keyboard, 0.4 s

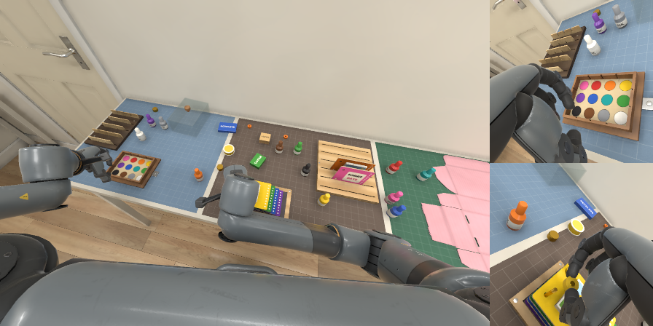R -38 542 265, 0 100 1, -11 -1 99, 5, tips 16 30 107, 25 59 109, 6 44 66, -13 43 58. L -439 509 312, 1 100 -1, 47 -1 -88, 15, tips 18 -24 107, 26 -68 109, 6 -44 75, -13 -40 66. Base. Head 4 56. Camera 641, 0 83 56, 100 0 0

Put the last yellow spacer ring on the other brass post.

R> a4 f6 s1 q1 x5
